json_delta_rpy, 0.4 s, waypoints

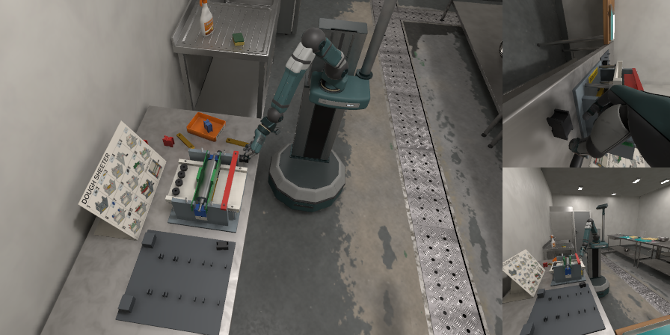R 508 -383 59, 4 -67 -74, 100 5 0, 24, tips 15 20 125, 15 74 126, 7 43 74. Base. Camera 1497 -209 1305, -59 -8 -80, -17 99 2

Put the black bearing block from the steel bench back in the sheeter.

{"arm": {"position": {"x": 0.4, "y": 0.4, "z": -32.9}, "rotation": {"roll": 0.0, "pitch": 0.1, "yaw": 0.0}, "grip": 0.14, "thumb": {"thumb_x": 0.3, "thumb_y": 7.7, "thumb_z": 0.0}, "index": {"index_x": 0.0, "index_y": -8.9, "index_z": 0.1}, "middle": {"middle_x": 0.0, "middle_y": 0.0, "middle_z": 0.1}}}
